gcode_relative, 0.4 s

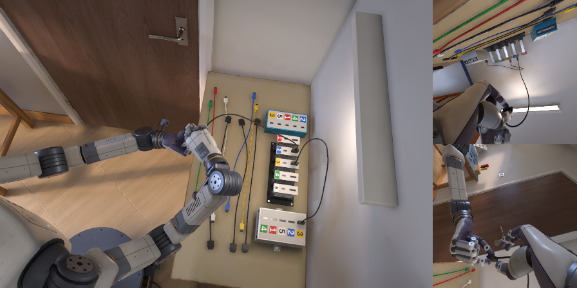R 584 -246 1057, 67 28 -68, 5 90 43, 30, tips 14 25 125, 24 69 125, 7 69 125, -10 40 66, -22 39 60. L 614 -226 1008, 39 -46 80, 5 87 48, 0, tips 15 -38 124, 16 -57 125, 6 -46 62, -10 -43 56, -22 -42 51. Base. Camera 207 -480 2000, 37 17 -91, 50 -86 4

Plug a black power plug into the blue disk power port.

T1 G91 G1 X4.1 Y0.7 Z-3.9 A0.4 B0.6 C0.5 S29.8
T2 G91 G1 X0.1 Y0.4 Z-0.5 A0.2 B0.0 C0.0 S0.0
